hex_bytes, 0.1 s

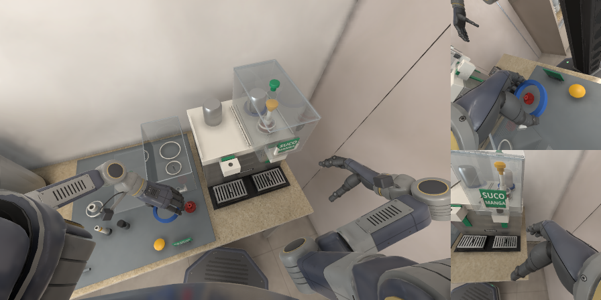R 323 565 251, -50 87 2, 3 0 100, 96, tips 15 -12 123, 21 106 124, 4 106 125, -13 107 122, -28 104 102. L -212 700 201, 2 100 0, -98 2 21, 87, tips 15 2 124, 21 -100 125, 5 -100 125, -13 -94 122, -28 -95 107. Base. Head 6 57. Camera 821, 0 84 54, 100 0 0

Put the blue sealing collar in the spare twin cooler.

80080080080080080000080080080080080080080080080080080080080080080078C7B76E17FC7F872A403800800800800800800800800800800800800800800800800800800800800
